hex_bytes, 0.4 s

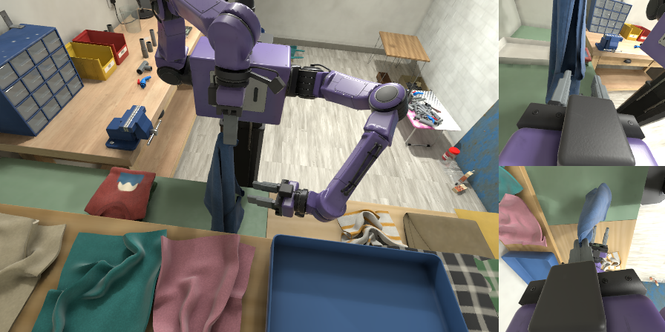R -18 398 419, -2 97 -24, 7 24 97, 3. L 53 626 431, -93 21 31, 32 0 95, 41. Base. Camera 1686, 5 76 65, 100 -6 0

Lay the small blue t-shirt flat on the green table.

800800800800800800F968087F494E800800800957800800800
